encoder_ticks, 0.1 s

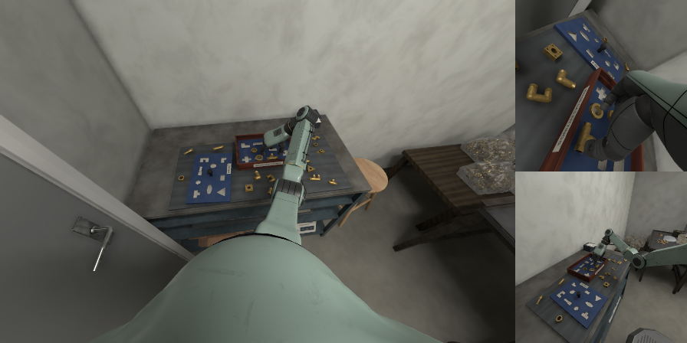R joints 19 47 63 42 -110 -100, 719 -91 894, 19 3 -98, -4 100 2, 41, tips 19 15 148, 20 97 150, 8 52 89, -13 48 79. Torso joints 572. Base. Camera 105 -3 1544, 60 -2 -80, -3 -100 0
2270,2583,2768,2529,791,910,41,19,15,148,20,97,150,8,52,89,-13,48,79,572,0,0,2048

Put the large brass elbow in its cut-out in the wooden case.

2268,2570,2799,2531,786,940,38,20,18,148,20,94,150,8,53,89,-13,48,79,572,0,0,2048
